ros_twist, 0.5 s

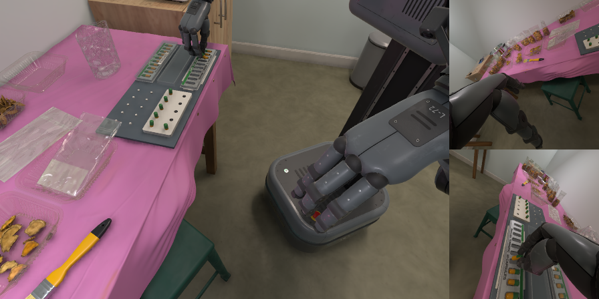R 452 -332 791, -4 4 -100, 83 55 -1, 4, tips 16 35 124, 24 56 125, 6 55 124, -13 40 62. L 449 274 935, 0 0 -100, -100 0 0, 96, tips 17 13 122, 29 -106 123, 6 -107 125, -18 -107 121. Camera 652 367 1206, -24 -58 -78, -93 37 1

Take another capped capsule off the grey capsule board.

right_twist: {linear: {x: -0.001, y: -0.003, z: -0.008}, angular: {x: 0.00, y: 0.01, z: 0.00}}
right_gripper: {position: 0.000}
right_thumb: {thumb_x: 0.000, thumb_y: 0.000, thumb_z: 0.000}
right_index: {index_x: 0.000, index_y: 0.000, index_z: 0.000}
right_middle: {middle_x: 0.000, middle_y: 0.000, middle_z: 0.000}
right_ring: {ring_x: 0.000, ring_y: 0.000, ring_z: 0.000}
left_twist: {linear: {x: 0.000, y: 0.000, z: 0.000}, angular: {x: 0.00, y: 0.00, z: 0.00}}
left_gripper: {position: 0.096}
left_thumb: {thumb_x: 0.000, thumb_y: 0.000, thumb_z: 0.000}
left_index: {index_x: 0.000, index_y: 0.000, index_z: 0.000}
left_middle: {middle_x: 0.000, middle_y: 0.000, middle_z: 0.000}
left_ring: {ring_x: 0.000, ring_y: 0.000, ring_z: 0.000}
